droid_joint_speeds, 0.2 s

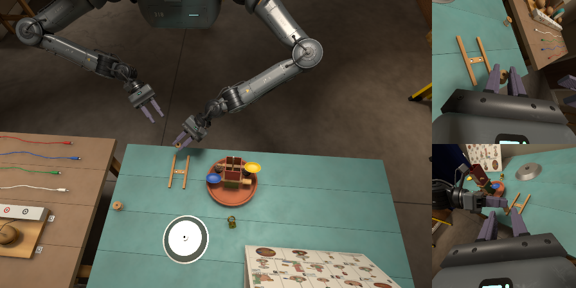R joints 59 61 -99 136 8 -37 -104, 426 -66 190, 66 61 -45, 59 -78 -20, 32. L joints 68 46 -104 111 -5 -18 -73, 502 18 115, 48 -69 -54, -49 -72 49, 21. Torso joints 439. Base. Camera 966 225 995, -47 -6 -88, -7 100 -3

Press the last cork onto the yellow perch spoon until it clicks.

[-0.12, -0.60, -0.04, -0.23, 0.24, 0.03, -0.19, 0.63, 0.01, 0.69, 0.09, 0.39, -0.16, 0.31, 0.61, 0.88, 0.001, 0.000, 0.000, 0.00]
